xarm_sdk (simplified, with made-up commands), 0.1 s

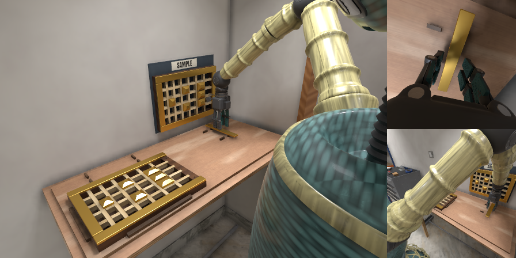R 641 -638 63, -1 0 -100, -22 -98 0, 44. Camera 96 335 533, 55 -73 -41, -81 -59 -3
arm.set_servo_cartesian([641.3, -638.1, 62.5, 179.9, 0.4, -12.5])
arm.set_gripper_position(336)

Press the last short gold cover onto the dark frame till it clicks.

arm.set_servo_cartesian([640.7, -638.1, 56.8, 179.6, 0.1, -12.6])
